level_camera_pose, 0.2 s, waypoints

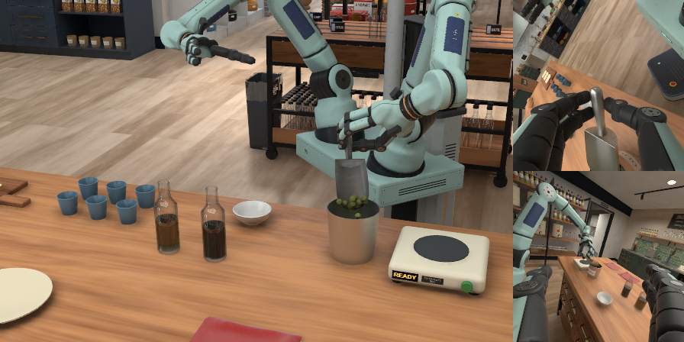R -107 454 1938, 55 7 -83, -81 -20 -55, 152, tips 0 -92 177, 15 90 178, -15 90 178. L 215 583 1576, -65 60 47, 75 59 28, 15, tips 0 18 176, 15 -21 178, -15 -17 177. Camera 804, -1 38 92, 100 2 0
R473613734555507417419480445152t500500500i500500500m500500500 L554646644435560547575559528015t500500500i500500500m500500500

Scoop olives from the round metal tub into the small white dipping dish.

R473613735 L554648647436565541576562522000t500479491i500518493m500515493
